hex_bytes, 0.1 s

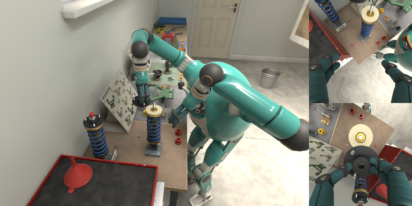R -61 510 758, -1 100 0, 37 1 -93, 37, tips 0 -27 145, 12 27 146, -12 28 147. L 115 484 585, -25 93 28, 75 0 66, 100, tips 0 60 145, 12 -57 147, -12 -57 147. Base. Camera 895, 0 58 81, 100 0 0

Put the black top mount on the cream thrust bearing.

8C28097F5800800800D16800800800800800800800800800800800800800800800342800800800800800800800800800800800800
